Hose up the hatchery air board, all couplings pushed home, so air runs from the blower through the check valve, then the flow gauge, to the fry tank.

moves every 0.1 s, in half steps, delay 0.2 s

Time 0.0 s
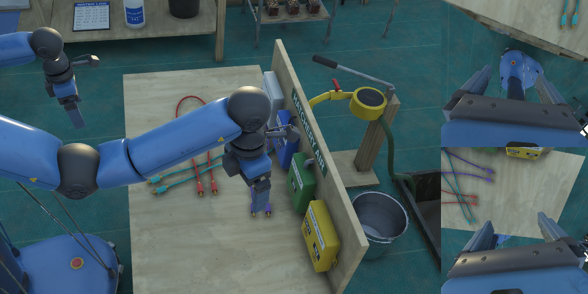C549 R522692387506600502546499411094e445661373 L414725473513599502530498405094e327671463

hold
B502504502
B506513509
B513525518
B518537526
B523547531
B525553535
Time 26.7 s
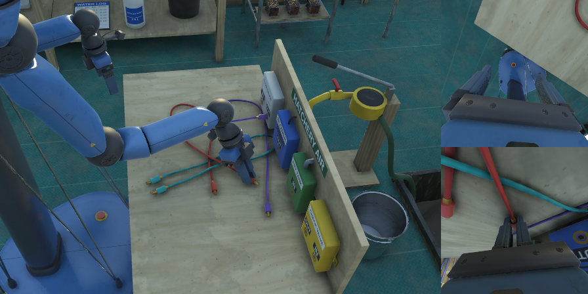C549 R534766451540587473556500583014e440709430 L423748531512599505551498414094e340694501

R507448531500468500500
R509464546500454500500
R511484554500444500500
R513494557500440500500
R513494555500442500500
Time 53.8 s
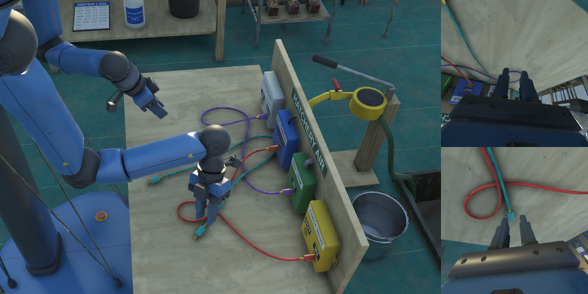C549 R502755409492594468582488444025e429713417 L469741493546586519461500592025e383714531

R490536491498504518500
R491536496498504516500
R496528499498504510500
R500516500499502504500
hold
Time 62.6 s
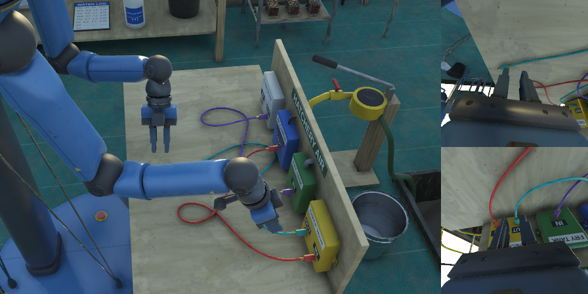C549 R544741398543590507484500599025e444709408 L470750462499588453600498494025e399715520

L497510470500574498500
L499510473500572498500
R500498500 L500510475500566498500
L499506481500550498500
L499504489500532498500
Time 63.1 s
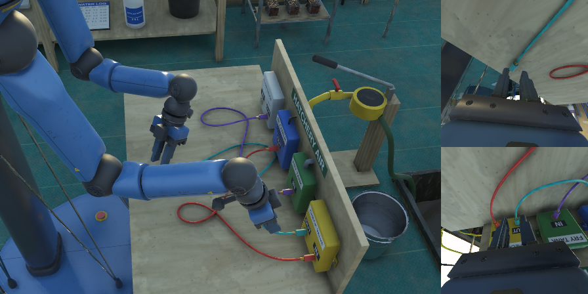C549 R544741398543590507484500599025e443709408 L469754453470589465572497430025e417712510

L499502496500514500500
hold
hold
hold
hold
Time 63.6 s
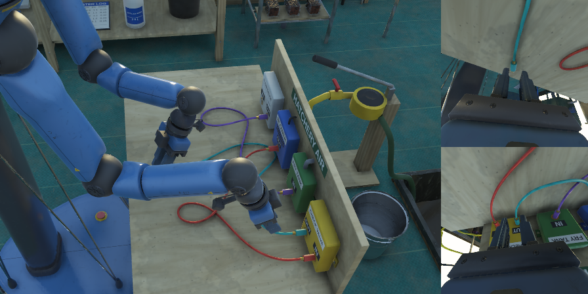C549 R544741398543590507484500599025e443709408 L469755450462589475550497414025e423709505

L489510495502494500500
L478522490503490503500
L476538488501490502500
L482550491501492502500
L488544497502494500500
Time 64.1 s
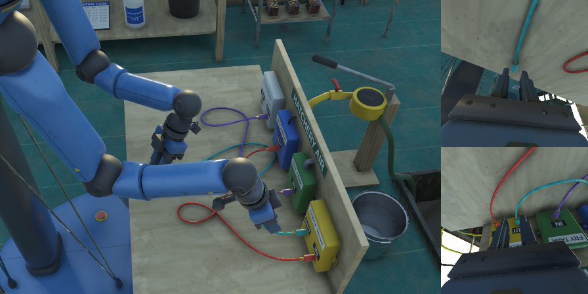C549 R544741398543590507484500599025e443709408 L466758449462589474555499416025e421710506

L496526499
L500510500
hold
L502502499500500500475
hold
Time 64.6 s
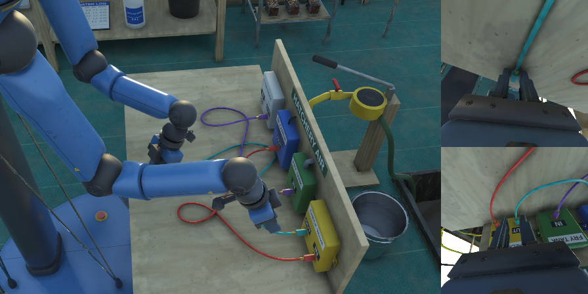C549 R544741398543590507484500599025e443709408 L464766448463589474558500418025e419711506

hold
hold
L500502500
hold
hold
hold
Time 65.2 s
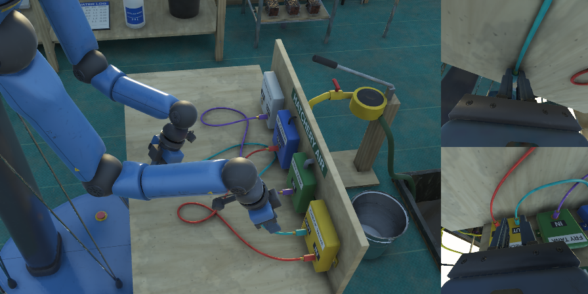C549 R544741398543590507484500599025e443709408 L464766448463589474558500418014e419711506

L500488502
L501470502500496500500
L515448514500482500500
L532438531500464500500
L545452544500448500500
L551470550500440502500
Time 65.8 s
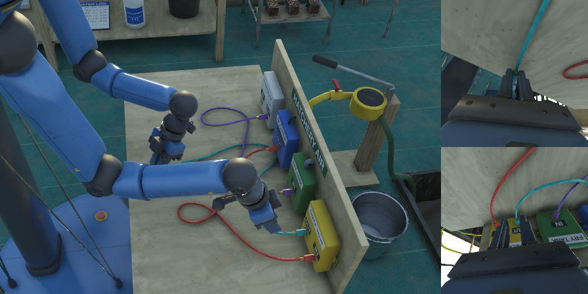C549 R544741398543590507484499599025e443709408 L467758450466589470565500424014e418711507

L555482551500438500500
L557488553500436500500
L557492553500436500500
L555494553500438498500
L556496555500438498500
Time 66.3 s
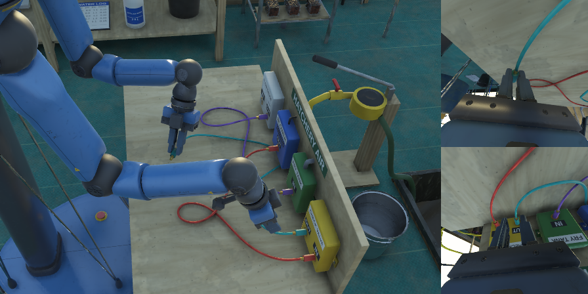C549 R544741398543590507484500599025e443709408 L480751463485589456594500467014e414713514

L556498557500436500500
L556498557500436500500
L558498558502436499500
L556500557502438500500
L555500559500438500500
